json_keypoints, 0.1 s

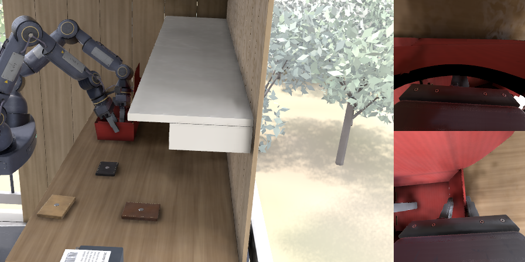R 525 -65 54, 47 -4 -88, -13 -99 -2, 30. L 544 82 16, -5 -37 -93, -16 -91 37, 0. Base. Camera 582 -1995 836, 13 92 -38, 99 -12 5
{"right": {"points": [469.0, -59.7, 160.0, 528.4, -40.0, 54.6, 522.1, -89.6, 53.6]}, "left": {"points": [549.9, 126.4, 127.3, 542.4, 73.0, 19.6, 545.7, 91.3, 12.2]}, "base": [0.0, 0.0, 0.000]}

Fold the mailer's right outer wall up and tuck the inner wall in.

{"right": {"points": [471.1, -59.5, 160.7, 529.9, -43.2, 55.0, 524.4, -86.7, 54.4]}, "left": {"points": [553.0, 126.8, 124.4, 545.7, 73.0, 16.9, 549.1, 91.5, 9.3]}, "base": [0.6, 0.0, 0.000]}
